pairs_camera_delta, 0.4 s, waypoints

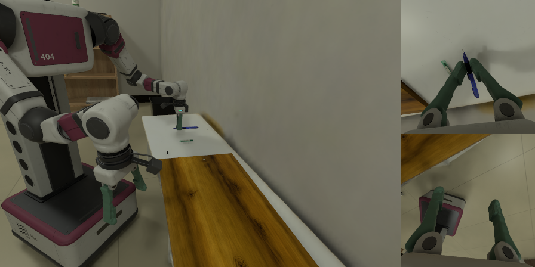R -175 158 491, -1 86 50, -39 46 -80, 92. L -116 -37 1122, -6 91 41, -24 -41 88, 9. Camera 510, 7 -90 -43

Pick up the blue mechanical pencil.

R: position x=+63 y=-51 z=+14 rotation rx=+7.6 ry=-0.2 rz=-5.0 grip=-53 | L: position x=+60 y=+5 z=-75 rotation rx=-10.1 ry=+29.1 rz=+9.0 grip=-9
